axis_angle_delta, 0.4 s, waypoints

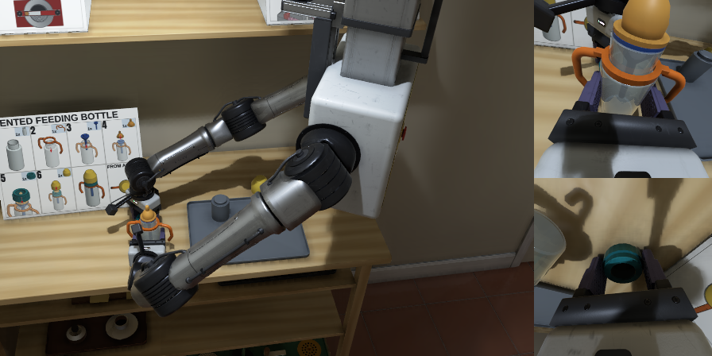R 574 3 20, 1 0 -100, 93 -36 0, 57. L 509 92 59, 38 -91 -14, -92 -39 0, 59. Base. Camera -95 1052 1253, 21 -72 -66, -95 -32 5

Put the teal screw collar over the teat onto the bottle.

right position: -0.1 0.1 3.5; rotation: 0.00 0.02 1.00 1.5; gripper: 4.7
left position: 0.0 0.0 0.0; gripper: 4.9
